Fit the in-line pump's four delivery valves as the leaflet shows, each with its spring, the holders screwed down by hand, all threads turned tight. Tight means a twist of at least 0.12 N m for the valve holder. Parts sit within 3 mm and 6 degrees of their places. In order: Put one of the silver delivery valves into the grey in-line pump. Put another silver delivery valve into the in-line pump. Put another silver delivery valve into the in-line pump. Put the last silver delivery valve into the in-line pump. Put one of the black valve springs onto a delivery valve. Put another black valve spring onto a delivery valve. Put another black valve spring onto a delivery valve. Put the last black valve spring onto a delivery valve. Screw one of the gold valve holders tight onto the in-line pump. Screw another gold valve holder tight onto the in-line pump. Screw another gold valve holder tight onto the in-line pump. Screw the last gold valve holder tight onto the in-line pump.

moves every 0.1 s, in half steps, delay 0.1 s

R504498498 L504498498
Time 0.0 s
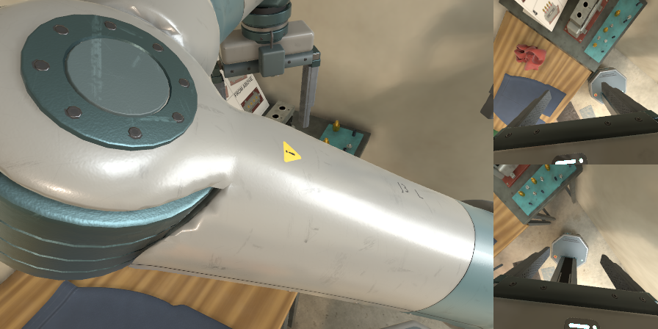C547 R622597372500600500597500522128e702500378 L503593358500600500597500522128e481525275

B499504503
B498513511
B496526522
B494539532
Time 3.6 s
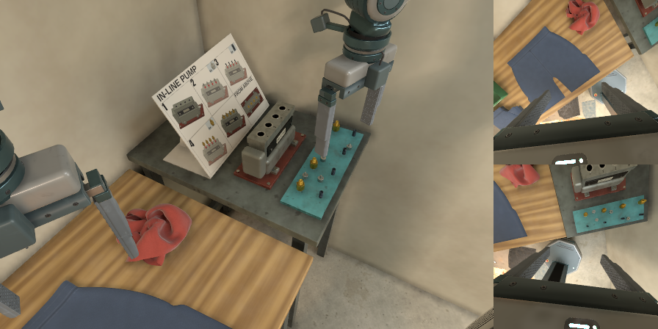C547 R541611375501600499576500565128e621519387 L442593292500600500587500550128e446525206

R457554632503480500500e466574545
R455552634501480502500e461574542
R455552634501482502500e459576538
R458552634502482503500e454576535
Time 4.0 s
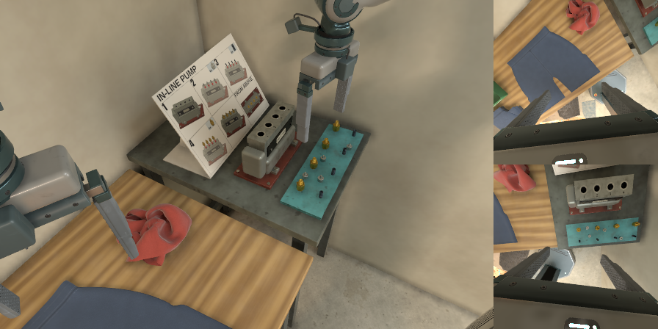C547 R533620396501600499568501573128e616530394 L442593292500600500587500550128e446525206

R457554632504480502500e449576528
R459552631504480502500e444578525
R460548623503480500500e439576518
R465542609503482500500e441572514
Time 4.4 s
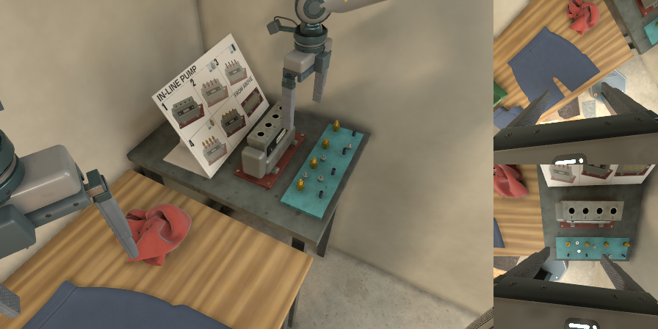C547 R526628417500600499560500580128e608542398 L442593292500600500587500550128e446525206

R472532586501484502500e449558508
R480524563502486503500
R488514541
R494508525503494500500
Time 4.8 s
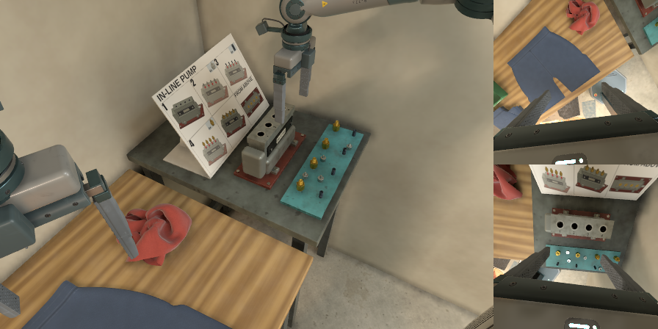C547 R522633429500600499553501585128e602550400 L442593292500600500587500550128e446525206

R495502514
R498500507
hold
hold
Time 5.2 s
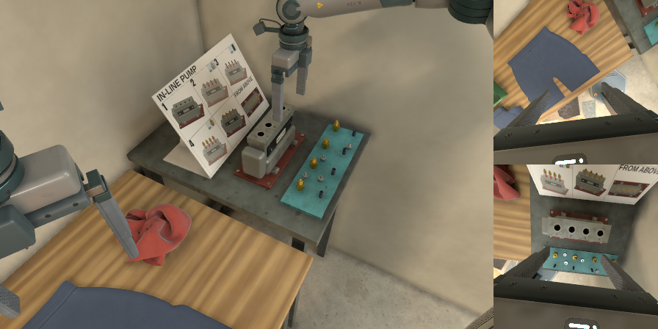C547 R521634431500600500552500585128e600551400 L442593292500600500587500550128e446525206

hold
R504498499
hold
R504498499
R507496500
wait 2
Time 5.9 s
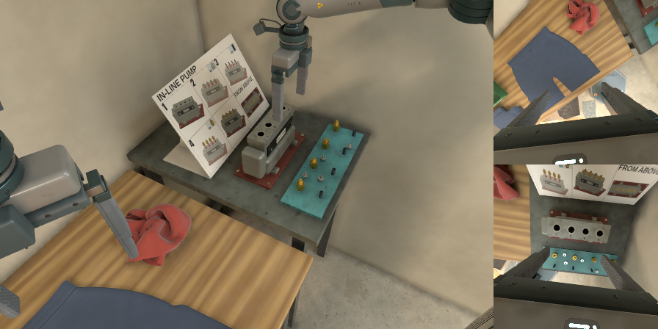C547 R522634431500600500552500585128e600551400 L442593292500600500587500550128e446525206

hold
hold
R503498498
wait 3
R510514490501500502460
R516532478500500503460
